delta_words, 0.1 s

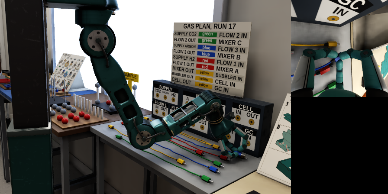R 367 425 976, 61 76 -20, 9 -32 -94, 12, tips 0 -14 136, 8 4 135, -17 10 136. Base. Camera 456, 1 22 98, 100 -3 0

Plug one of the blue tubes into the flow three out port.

R up 7 away 1 ccw 2 tipright 1 close 12t500505496i499499500m506495496 B500500500
